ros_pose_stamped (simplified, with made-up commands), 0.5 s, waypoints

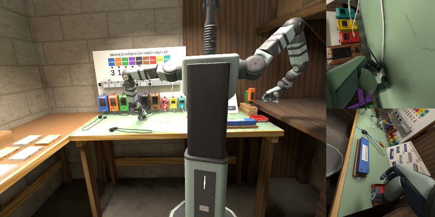R 333 -379 173, 0 0 -100, 42 91 0, 14, tips 14 21 90, 14 58 91, 5 37 62, -9 33 55. L 356 583 2, 31 58 -75, -89 46 -1, 6, tips 15 -26 90, 15 -51 91, 6 -36 59, -8 -34 53. Base. Camera -885 -40 447, 92 31 -25, 30 -95 -5
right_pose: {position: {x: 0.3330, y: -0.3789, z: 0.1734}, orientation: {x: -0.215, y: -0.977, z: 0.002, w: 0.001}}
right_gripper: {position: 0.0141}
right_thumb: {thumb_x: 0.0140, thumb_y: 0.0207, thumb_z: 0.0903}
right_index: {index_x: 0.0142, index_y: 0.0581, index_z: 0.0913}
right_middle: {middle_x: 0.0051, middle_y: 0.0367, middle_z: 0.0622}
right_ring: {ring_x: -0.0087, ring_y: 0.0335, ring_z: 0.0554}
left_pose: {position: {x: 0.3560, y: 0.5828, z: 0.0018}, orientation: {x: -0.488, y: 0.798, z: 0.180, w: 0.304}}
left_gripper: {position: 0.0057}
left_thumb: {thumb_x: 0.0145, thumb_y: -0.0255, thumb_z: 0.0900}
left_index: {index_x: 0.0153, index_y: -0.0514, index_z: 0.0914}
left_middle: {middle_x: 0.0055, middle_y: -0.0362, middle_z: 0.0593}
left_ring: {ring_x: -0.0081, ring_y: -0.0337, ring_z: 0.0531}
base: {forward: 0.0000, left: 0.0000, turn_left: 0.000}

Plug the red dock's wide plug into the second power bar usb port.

right_pose: {position: {x: 0.3330, y: -0.3784, z: 0.1736}, orientation: {x: -0.217, y: -0.976, z: 0.001, w: 0.001}}
right_gripper: {position: 0.0136}
right_thumb: {thumb_x: 0.0141, thumb_y: 0.0201, thumb_z: 0.0907}
right_index: {index_x: 0.0143, index_y: 0.0576, index_z: 0.0913}
right_middle: {middle_x: 0.0051, middle_y: 0.0368, middle_z: 0.0623}
right_ring: {ring_x: -0.0087, ring_y: 0.0337, ring_z: 0.0545}
left_pose: {position: {x: 0.3534, y: 0.5829, z: 0.0136}, orientation: {x: -0.488, y: 0.799, z: 0.181, w: 0.300}}
left_gripper: {position: 0.0025}
left_thumb: {thumb_x: 0.0148, thumb_y: -0.0274, thumb_z: 0.0892}
left_index: {index_x: 0.0154, index_y: -0.0481, index_z: 0.0904}
left_middle: {middle_x: 0.0054, middle_y: -0.0373, middle_z: 0.0559}
left_ring: {ring_x: -0.0081, ring_y: -0.0347, ring_z: 0.0503}
base: {forward: -0.0002, left: -0.0002, turn_left: 0.000}
